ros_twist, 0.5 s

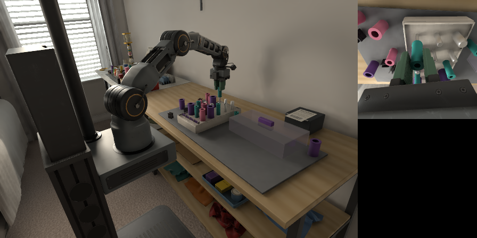R 645 121 149, 0 0 -100, 12 -99 0, 22. Base. Camera -175 -673 510, 50 75 -43, 81 -59 -8

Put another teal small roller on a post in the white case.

twist: {linear: {x: -0.001, y: 0.001, z: -0.079}, angular: {x: 0.00, y: 0.00, z: 0.00}}
gripper: {position: 0.016}
cmd_vel: {linear: {x: 0.000, y: 0.000}, angular: {z: 0.000}}
